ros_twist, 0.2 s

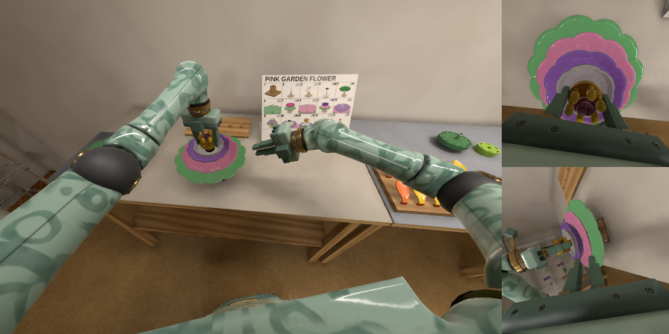R 522 -100 177, 40 77 -49, -22 -44 -87, 14. L 607 64 162, 1 0 -100, -35 -94 0, 57. Base. Camera 133 -13 551, 65 -11 -76, -16 -99 0

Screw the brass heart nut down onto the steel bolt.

right_twist: {linear: {x: 0.000, y: 0.000, z: 0.000}, angular: {x: 0.00, y: 0.00, z: 0.00}}
right_gripper: {position: 0.014}
left_twist: {linear: {x: 0.000, y: 0.000, z: 0.000}, angular: {x: 0.01, y: -0.01, z: 0.01}}
left_gripper: {position: 0.080}
cmd_vel: {linear: {x: 0.000, y: 0.000}, angular: {z: 0.00}}
